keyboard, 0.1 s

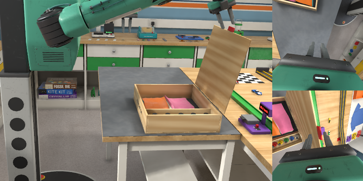R 426 184 1517, 43 90 6, 89 -43 12, 40. L -40 281 1803, 1 100 0, -99 1 -14, 22. Base. Camera 628, 2 33 94, 100 -5 0

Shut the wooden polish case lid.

R> d3 f7 w1
